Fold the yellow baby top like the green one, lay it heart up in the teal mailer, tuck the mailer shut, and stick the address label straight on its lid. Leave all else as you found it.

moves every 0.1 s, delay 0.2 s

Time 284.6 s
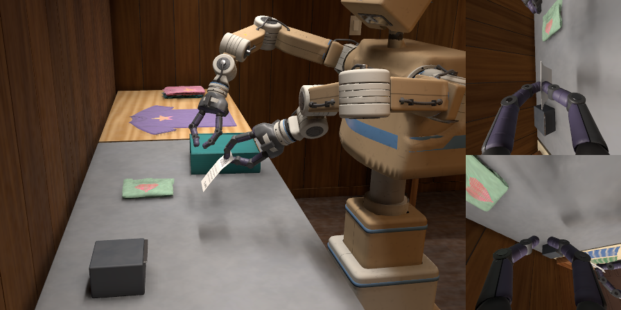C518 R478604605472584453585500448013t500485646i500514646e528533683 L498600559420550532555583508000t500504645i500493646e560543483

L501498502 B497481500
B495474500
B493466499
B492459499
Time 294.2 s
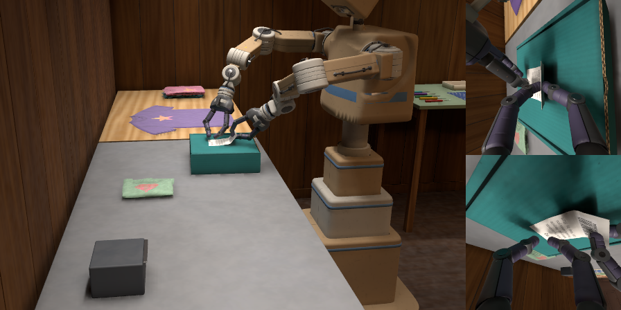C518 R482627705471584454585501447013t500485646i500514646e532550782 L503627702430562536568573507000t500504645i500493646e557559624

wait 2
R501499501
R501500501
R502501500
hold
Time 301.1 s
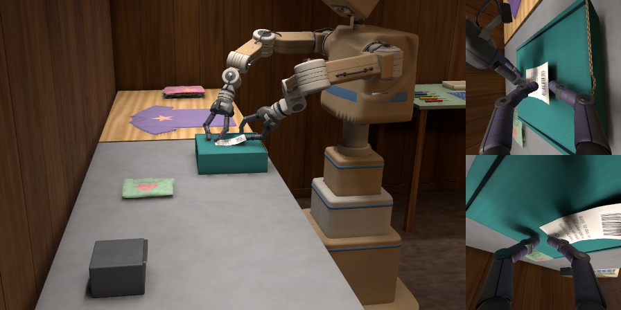C518 R482630705471583453585500447012t500486646i500514646e532553782 L512626702430562536568573507016t500517646i500484646e558559622

Ri500499500 L503499501
L503499501
L503499501
L503499501
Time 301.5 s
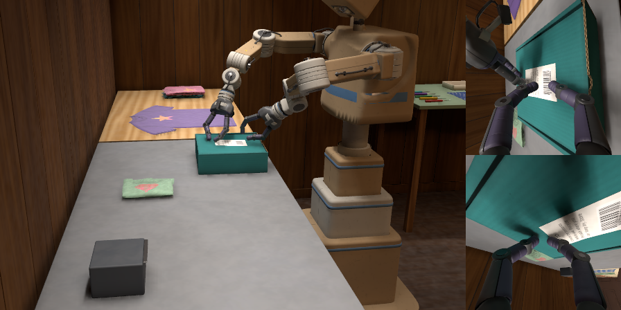C518 R482630705471583453585500447012t500485645i500514646e532553782 L513625702430562536568573507016t500517646i500484646e558558623

Ri500500501 L503499501
Rt500498502 L503498501
L503498501
hold
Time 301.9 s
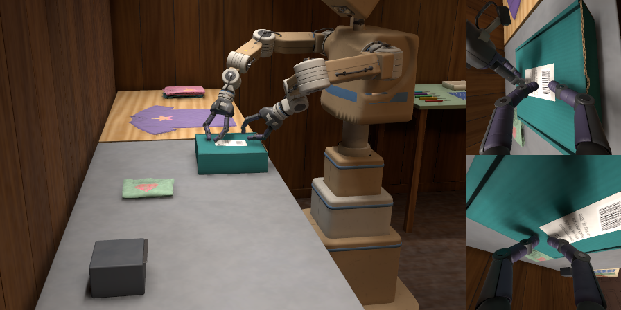C518 R482630705471583453585500447012t500485645i500514646e532553782 L514626702430562536568573507016t500517646i500484646e558559623

Rt500497501
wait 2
R501501502 L501497500
R501500502i500501500 L502496499
R501499502501500499500t500497501 L502494497
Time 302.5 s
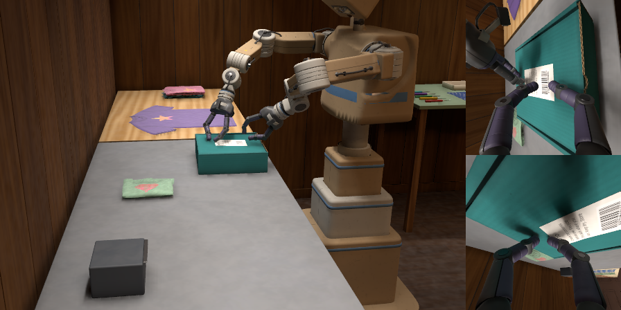C518 R482630705471583453585500447012t500486646i500514647e532553782 L515625702430562536568573507016t500517646i500484646e558559623

R501497502 L502492496
Rt500497501 L502490493
R502496500 L501489490
R504496498t500501499 L500487483
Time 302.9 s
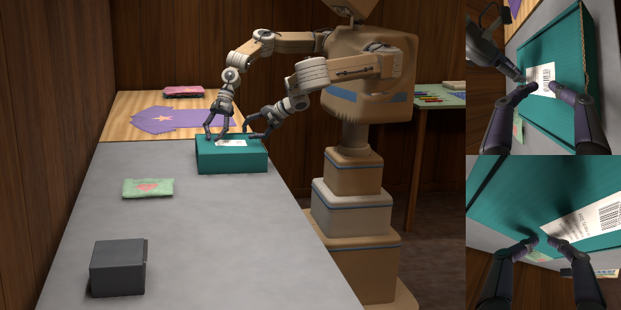C518 R482630705471584454585500447013t500485646i500514647e532552781 L515624701430562536568573507016t500517646i500484646e559557621

R507496496t500502499 L499485475e518489474
R509497493 L498485468e525489469
R510498492 L496484463
R510499492t500501500 L494485463
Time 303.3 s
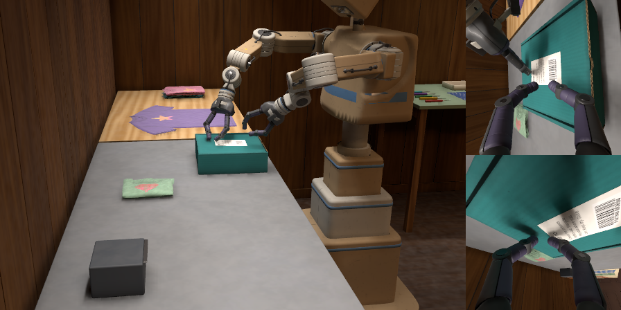C518 R483629704472584454585500447015t500484646i500515647e532551781 L515619693430562536568573507016t500517646i500484646e564553614

R508499494 L493486464
R507500495 L490487465
R507500496 L489489467
R507501496 L488490468
